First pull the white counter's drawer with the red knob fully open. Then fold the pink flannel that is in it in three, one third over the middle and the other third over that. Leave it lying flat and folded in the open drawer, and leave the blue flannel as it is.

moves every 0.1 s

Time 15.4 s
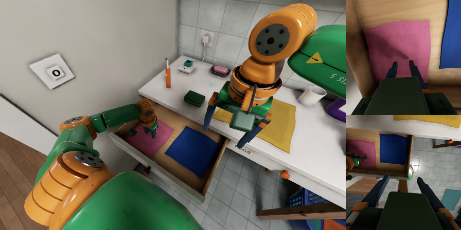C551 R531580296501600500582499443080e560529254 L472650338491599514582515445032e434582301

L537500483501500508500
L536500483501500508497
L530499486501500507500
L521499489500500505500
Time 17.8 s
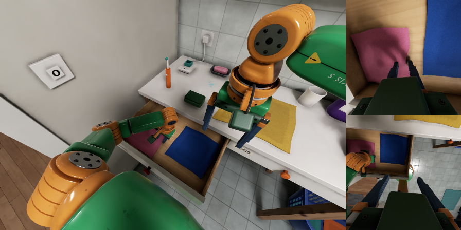C551 R531580296500600500582499443080e560529254 L483652334479597515580525446024e450591303

L494492502500500501500
L495498502500500500496
L497504502
L498508500500500500494
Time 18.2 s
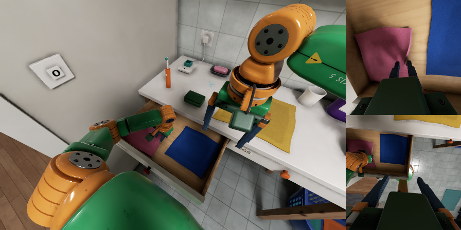C551 R531580296500600500582499443080e560529254 L481652335479597514580526446014e448590304

L501508498
L503506497500500500494
L503503497
L503501497
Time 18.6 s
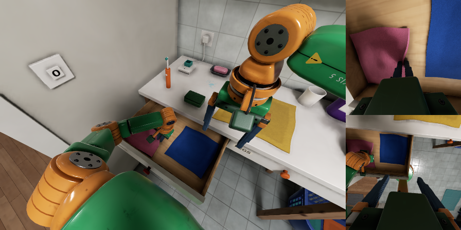C551 R531580296500600500582500443080e560529254 L482654335479597514580525446007e449591303

L502500497501500500497
hold
L500500499500500500505
L500500499500500500495
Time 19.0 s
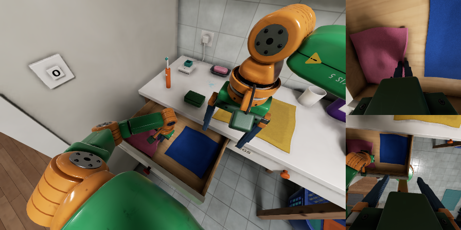C551 R531580296500600500583499443080e559529254 L482654334479597515580526446005e449591303

hold
hold
hold
L501498499
L504491497
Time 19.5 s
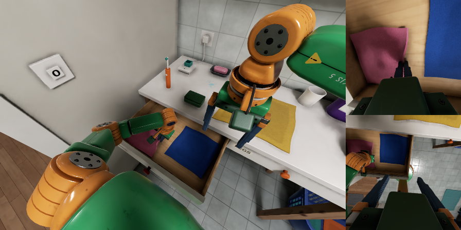C551 R531580296500600500583499443080e559529254 L482654334479597515580526446002e449591303

L509485493
L515484489
L519486487
L520491487
